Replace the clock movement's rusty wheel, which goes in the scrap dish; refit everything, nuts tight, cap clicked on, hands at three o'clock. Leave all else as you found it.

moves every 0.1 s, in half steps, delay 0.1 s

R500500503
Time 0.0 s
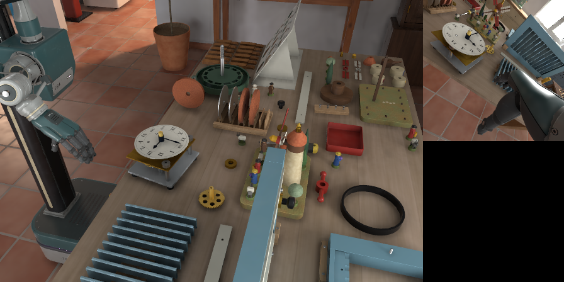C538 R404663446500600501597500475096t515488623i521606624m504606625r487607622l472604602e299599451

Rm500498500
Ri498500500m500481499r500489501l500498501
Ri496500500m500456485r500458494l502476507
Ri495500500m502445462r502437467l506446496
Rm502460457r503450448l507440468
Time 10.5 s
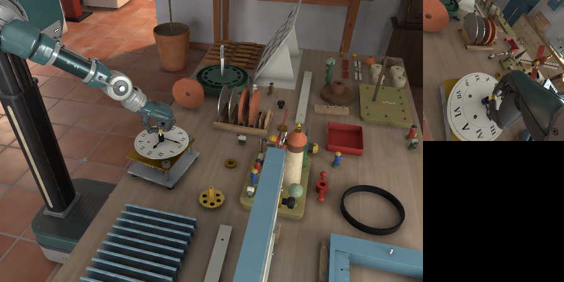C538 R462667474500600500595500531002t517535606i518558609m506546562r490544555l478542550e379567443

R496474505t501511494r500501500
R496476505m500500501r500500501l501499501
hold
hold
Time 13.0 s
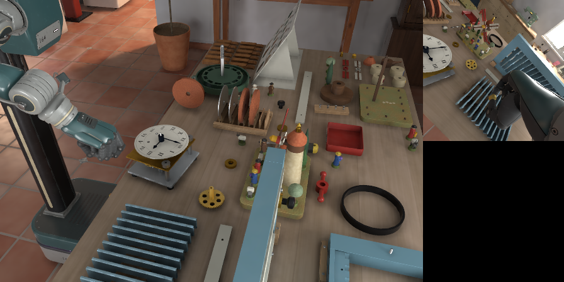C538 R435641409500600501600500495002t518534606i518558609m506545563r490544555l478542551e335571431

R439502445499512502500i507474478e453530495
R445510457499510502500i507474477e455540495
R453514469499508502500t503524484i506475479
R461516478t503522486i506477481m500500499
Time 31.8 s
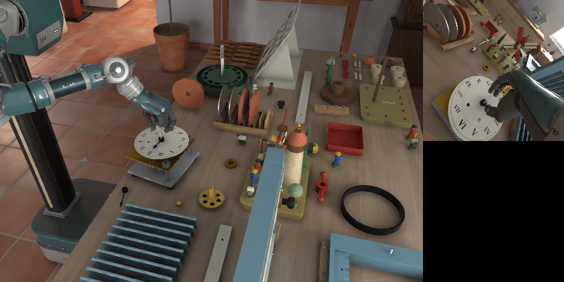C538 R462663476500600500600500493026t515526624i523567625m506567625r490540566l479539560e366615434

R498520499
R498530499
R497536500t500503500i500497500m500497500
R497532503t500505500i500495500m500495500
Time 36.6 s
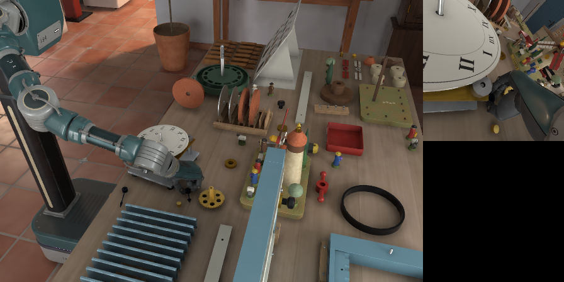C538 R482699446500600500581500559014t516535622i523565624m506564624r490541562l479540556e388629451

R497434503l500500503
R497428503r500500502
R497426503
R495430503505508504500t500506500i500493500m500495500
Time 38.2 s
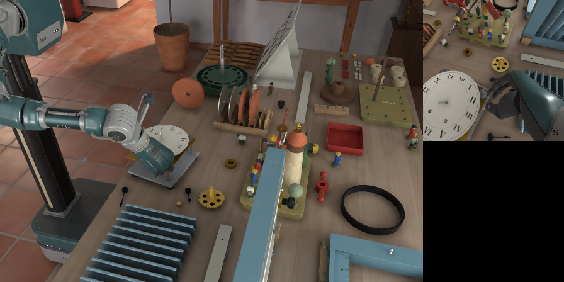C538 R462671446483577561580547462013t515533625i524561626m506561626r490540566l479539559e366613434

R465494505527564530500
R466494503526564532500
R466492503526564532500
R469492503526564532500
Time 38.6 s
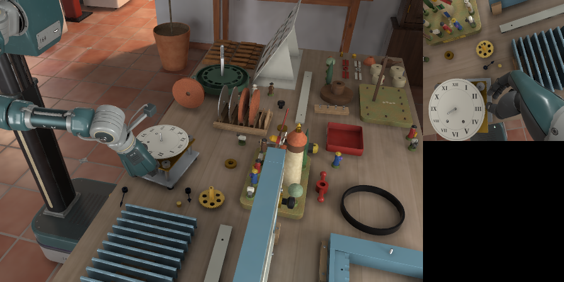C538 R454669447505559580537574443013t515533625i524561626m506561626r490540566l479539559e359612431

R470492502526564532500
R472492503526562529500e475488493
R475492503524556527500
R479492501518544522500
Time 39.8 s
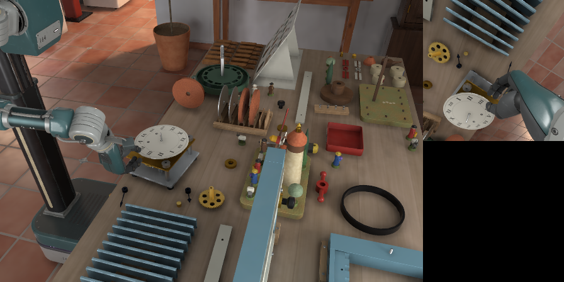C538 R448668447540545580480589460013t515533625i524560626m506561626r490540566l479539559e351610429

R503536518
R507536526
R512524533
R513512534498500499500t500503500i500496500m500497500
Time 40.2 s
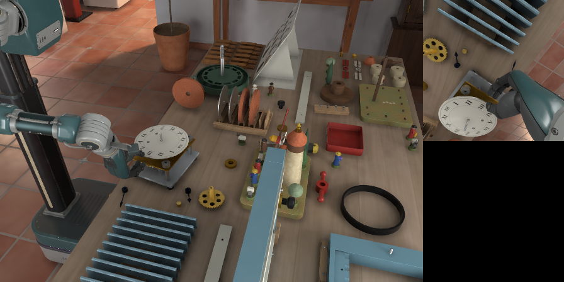C538 R450675452539545580480589460013t515533625i524560626m506561626r490540566l479539559e354612430

R512506533t500506500i500493500m500495500
R510502526i500493500m500494500
R506500518t500505500i500493500m500494500
Rt500500499i500496499m500494499
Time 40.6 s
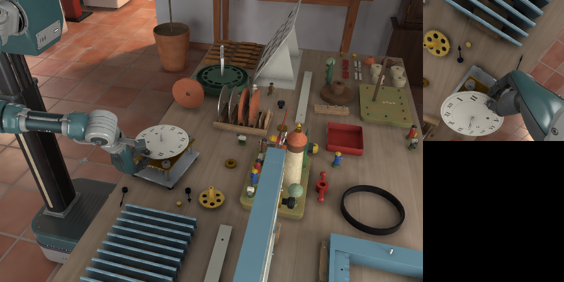C538 R452676457540545580480589459001t515538625i525554627m506554626r490540566l479539559e356614431

Rt501510496i498493497m500496497r500500499
Rt504530486i495484493m499488492r500500497l500500498
Rt507545473i493477488m499481487
Rt508546469i493475485m499479485r500500497l501500497
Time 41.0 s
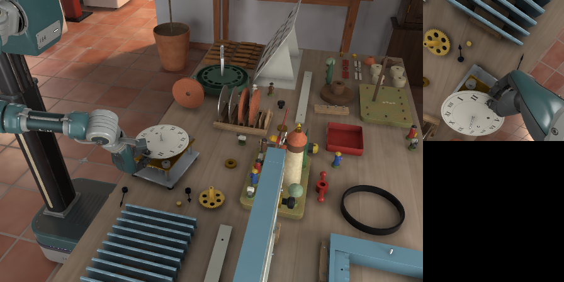C538 R453676458540545580481589459000t515541623i524553626m505553625r490540564l479539558e356614431

R499500502501500498500t508544470i493474485m499478485r500500497
R497502500512500495500r500500497l501501498
R497502500524500489500r500500497l500500498
R497502500530500486500r500500497l500500498
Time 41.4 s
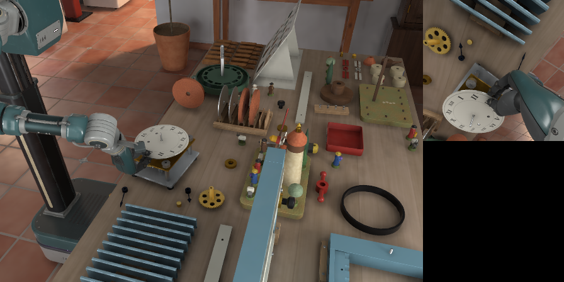C538 R453676458541535584484594468000t515542623i525553626m506553625r490540561l479540555e355615431

R497500500530500483500
R499498502530500483500r500501497l500501498
R499498502531500484500e501520506
R499498502531500484500
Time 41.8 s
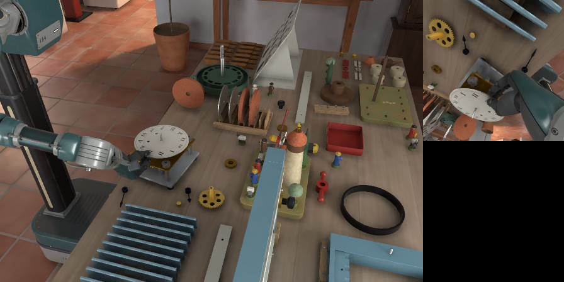C538 R452676458544510589495599491000t515541623i524552625m506552624r490541557l479540553e353620432

R500496503532500483500m498480487r499501499l500501499
R499496504532500483500
R499496504531500484500
R499488504522500489500t508545469i493476487m498480488r500502499l500501499
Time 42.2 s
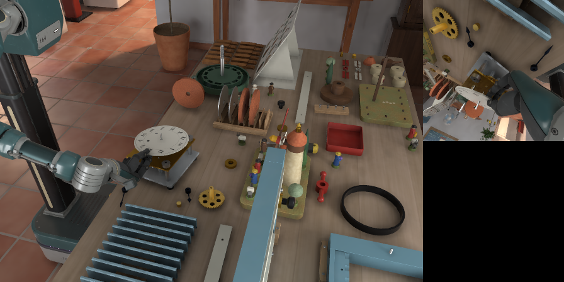C538 R453674457544484588507599515000t515540624i524551625m506552623r490541557l478541552e354626434

R497482503514500493500
R497484503
hold
hold
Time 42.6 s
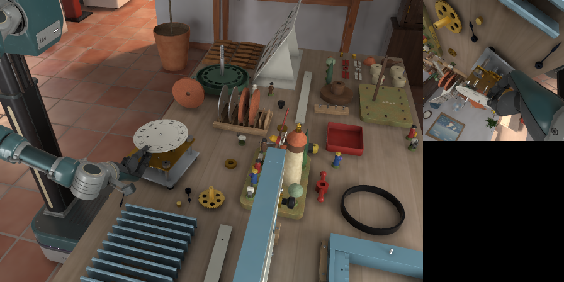C538 R453672458543477587510597520000t515540624i523551625m506552624r490543556l478542551e354627434

hold
R497482503502500504500
R497464503504500508500
R499450504
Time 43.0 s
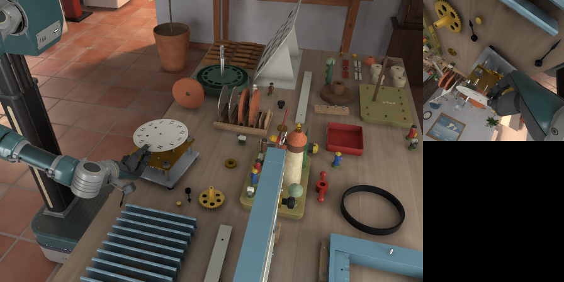C538 R453667458544478587506598521000t515540624i523551625m506552624r490543556l478542551e353625434

R498446509502500501500
R496448517502506501500
R491460534500514500500
R482486563501526498500
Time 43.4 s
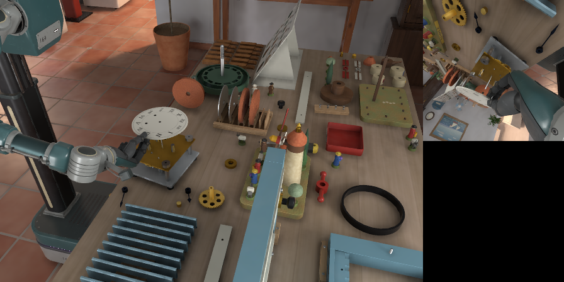C538 R452658461549479585507598520000t515540624i523551625m506552624r490543556l478542551e347620431

R476512589501536498500
R473524602501542498500
R475528601500544500500
R478524583500538500500
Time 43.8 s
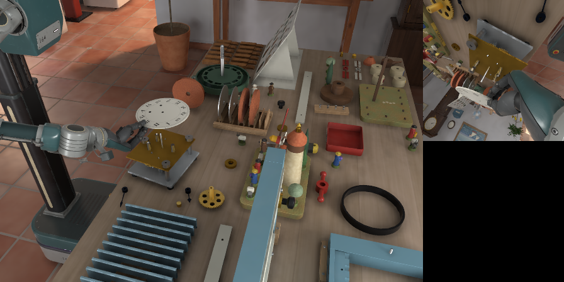C538 R448662480571478567513598518000t515540624i523551625m506552624r490543556l478542551e335616430

R483516561500528500500
R488512550500522500500
R489510551501520498500
R489510564503526497500
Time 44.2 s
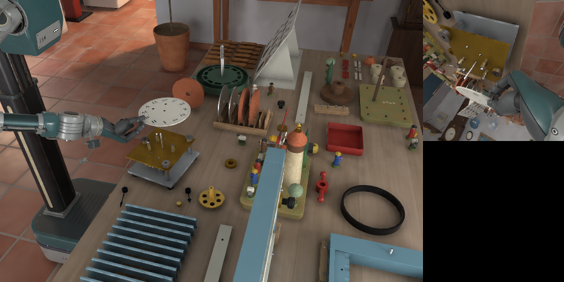C538 R445666492584478550517597515000t515540624i523551625m506552624r490543556l478542551e336615429

R486512577501532498500
R483518584498536499500
R480526594497540500500m498481488
R478528603500544500500
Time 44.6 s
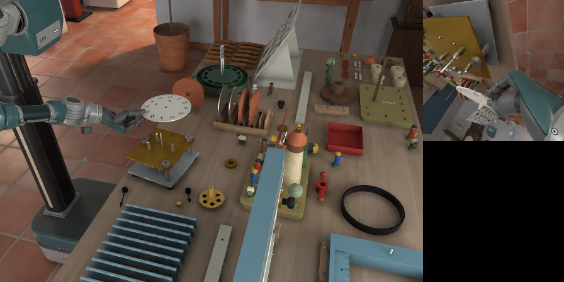C538 R443670508593478529519598511000t515540624i523551625m506552624r490543556l478542551e351623433

R477526608500546500500e581640587
R478530606500546497500e570648614
R479542599500544497500e554636630
R481556583500538497500e532608625
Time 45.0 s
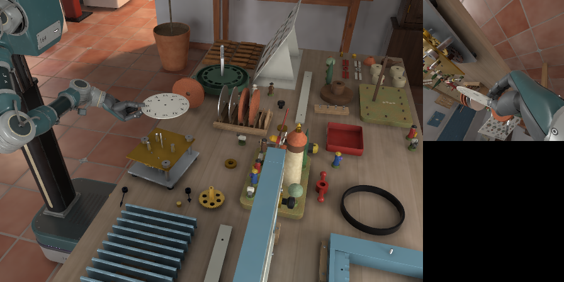C538 R438678528598479497521598504000t515540624i523551625m506552624r490543556l478542551e368653455

R487576551500524497500e506570588
R492586522e490538546
R496578505500502500500e488520521
R499558502e493512512
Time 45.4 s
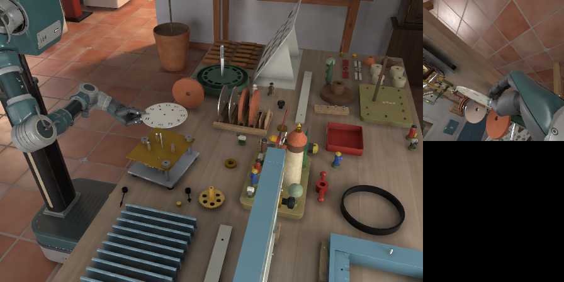C538 R437695535597478486522598501000t515540624i523551625m506552624r490543556l478542551e367664468

R499542502e495506509
R499530502t505534481i496482491m499486493
R500514503t501511496i499495498m500496498
R499504502t500499500i501500500m501501500
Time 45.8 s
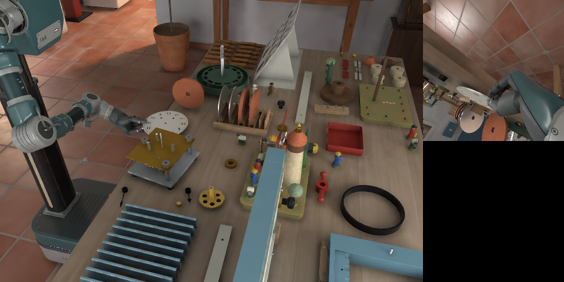C538 R437701535597478486522598502000t514540624i522552625m505552624r490543556l478542551e366665470

Rt501499500i501501500m501502500
Rt500500499i500502500m500502500
Rt500500499i500503500m500503500
Rt500496500i500509500m500507501r500499502l500499501
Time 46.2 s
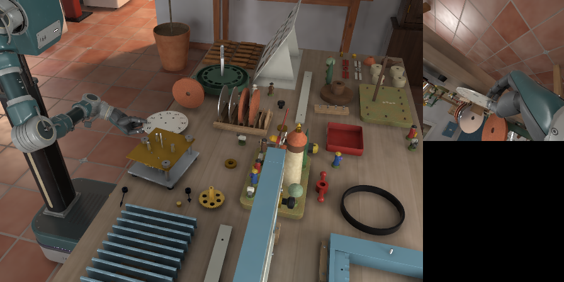C538 R437702535597478486522598502004t514536624i523555626m506556624r490543556l478542551e366665470

Rt501494500r500498504l500499502
Rt501494500m500505501r500497505l501498505
Rt501497500r500499506l501499503
Rt500500501l501498505
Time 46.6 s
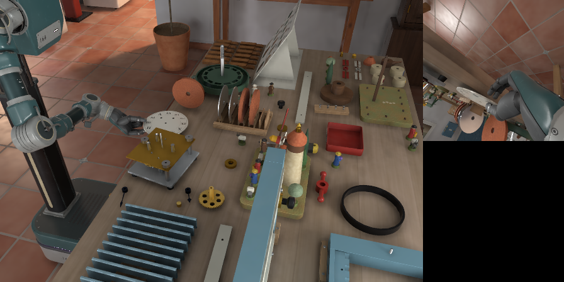C538 R437702535597478486522598502017t515530624i523562626m506562625r490540562l478540555e366665470

Rr500500504l500499504
Rr500500502l500499503
Rt500501500r500500502l500500502
Rr500500501
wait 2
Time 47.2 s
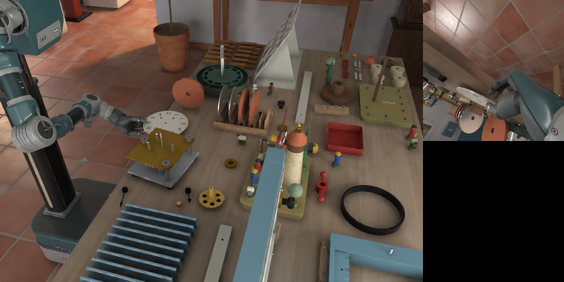C538 R437702535597478486522598502016t515531625i523562626m506562625r490540566l478539560e366665470

R481498505
R462496508t500498500i500502500m500502500
R454486509t500493500i500508500m500508500
R460468508t500493500e491500492
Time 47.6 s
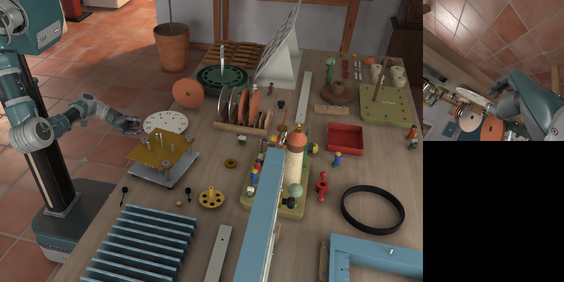C538 R430700536597479486522598502021t515529625i523565626m506565625r490540566l478539560e363666470

R475438505e503492487
R493410502e511488486
R500400503e514486489
R500404503e517488495
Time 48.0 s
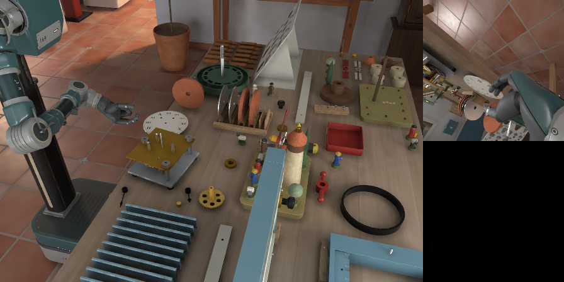C538 R427683536597479486522598502031t515524625i523570626m506570625r490540566l478539560e365664467

R499426504e514492499
R499450504e512496502
R500474503
hold
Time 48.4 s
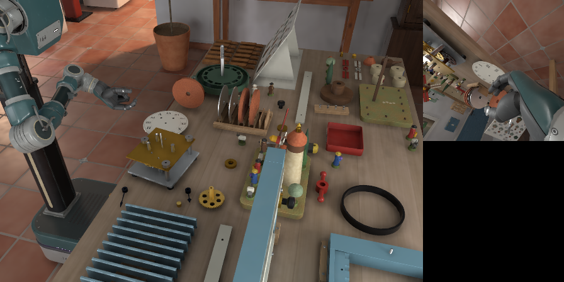C538 R427672536597479486522598502031t515524625i523570626m506570625r490540566l478539560e367662467

hold
hold
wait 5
R505498504498498499500
R513494506497496495500
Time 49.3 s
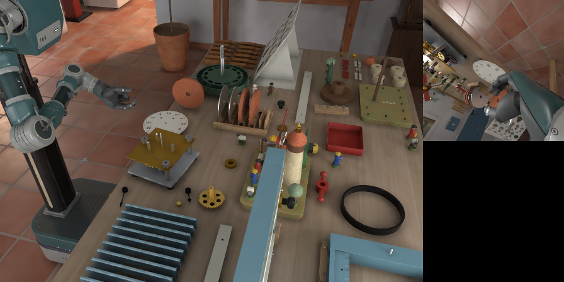C538 R427672536597478486522598502031t515524625i523570626m506570625r490540566l478539560e367662467

R522486508493492489500
R531480510491488485500e508490491
R541474513488484483500e509488489
R547468515485482480500e514484486
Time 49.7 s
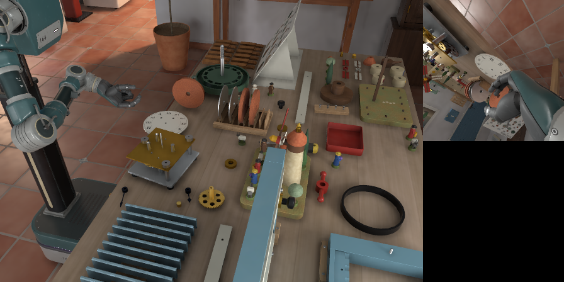C538 R433668538595470494530595498031t515524625i523570626m506570625r490540566l478539560e370660466

R553460517482478475500e518478484
R556454520477474471500e518474481
R558448524473472470500e519472480
R558444527468470466500e522468479
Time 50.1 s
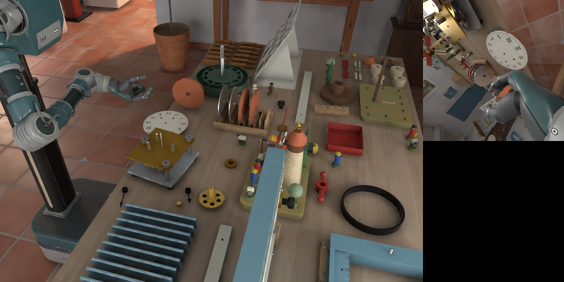C538 R445658543587452516549587491031t515524625i523570626m506570625r490540566l478539560e374655462

R557442528462468464500e523464478
R553440530456468462500e523462475
R548442529452466461500e523458475
R543446530446466461500e523454475
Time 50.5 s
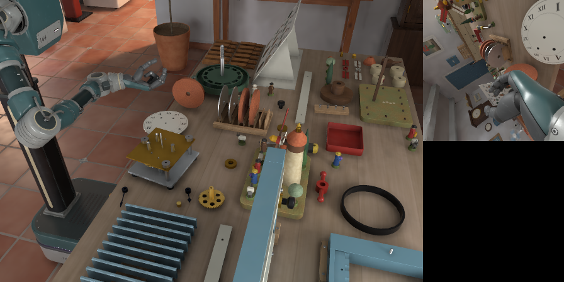C538 R456645550563441550574565483031t515524625i523570626m506570625r490540566l478539560e379648458

R538452529442468460500e522454477
R534458528438466459500e522452477
R529468524435466462500e521448478
R526478516435468465500e519446480
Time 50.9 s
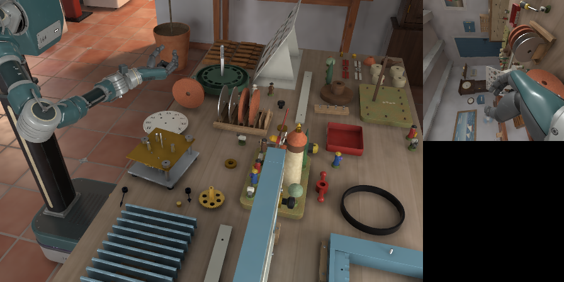C538 R463636557530457585593531483031t515524625i523570626m506570625r490540566l478539560e384637453

R521488509434470470500e518448481
R517496501432472476500e517448483
R518502491431474480500
R519508480431476483500e516450490
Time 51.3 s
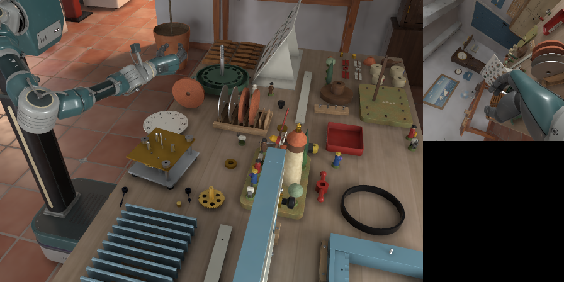C538 R467636559504501600600504496031t515524625i523570626m506570625r490540566l478539560e389625449

R522510467432480488500e509458489
R525510451431488493500e511458493
R526506436431494495500e509452492
R529502423434498498500e508454494
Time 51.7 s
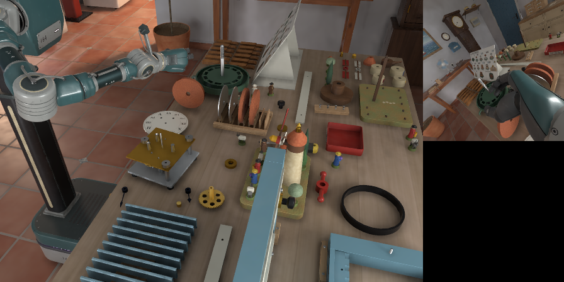C538 R472640549495550586600497508031t515524625i523570626m506570625r490540566l478539560e391615447

R531494414439502499500e507456495
R529486408440508500500e507452495
R526478402443512503500e504456495
R521470401448516504500e504460498
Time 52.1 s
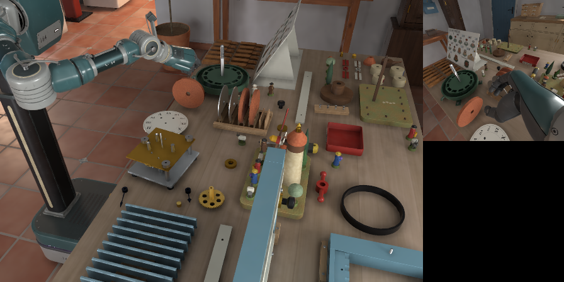C538 R479640528497583556600500505031t515524625i523570626m506570625r490540566l478539560e392605446

R517464403452518502500e500466497
R511460408458518501500e501466498
R506458414463518504500e500466497
R501458423468518505500e501474498
